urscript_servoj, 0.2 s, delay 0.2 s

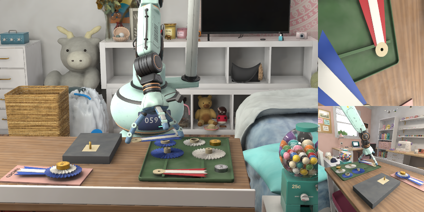R joints 13 35 92 33 16 17, 632 -118 100, 50 1 -87, 46 -85 25, 142, tips 0 -105 130, 88 50 135, -90 54 132. Torso joints 241. Camera 2227 -486 599, -95 22 -23, 23 97 -2
servoj([0.2249, 0.6183, 1.6115, 0.5711, 0.2872, 0.2918])
rq_move(0)
set_thumb([0.000, -0.105, 0.130])
set_index([0.088, 0.050, 0.135])
set_middle([-0.090, 0.054, 0.132])
set_torso([0.241])

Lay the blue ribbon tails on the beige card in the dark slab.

servoj([0.3953, 0.5929, 1.6829, 0.9604, 0.5236, -0.5330])
set_thumb([0.000, -0.103, 0.132])
set_index([0.087, 0.050, 0.135])
set_middle([-0.088, 0.050, 0.135])
